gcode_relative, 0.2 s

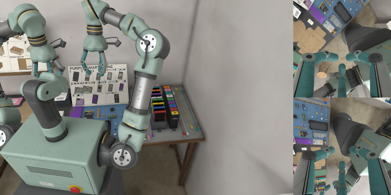R 320 -36 559, -26 2 -96, -96 10 26, 43, tips 0 -30 146, 26 14 147, -26 14 147. L 277 147 539, 0 -1 -100, 0 -100 1, 21, tips 0 19 133, 16 -9 132, -16 -9 132. Base. Camera -324 -325 1002, 75 9 -66, 13 -99 2

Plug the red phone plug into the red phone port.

T1 G91 G1 X0.7 Y-1.1 Z-0.2
T2 G91 G1 X0.7 Y-1.1 Z0.0 A0.0 B0.0 C0.0 S21.7
M100 (base) 7.9 -12.8 -4.6
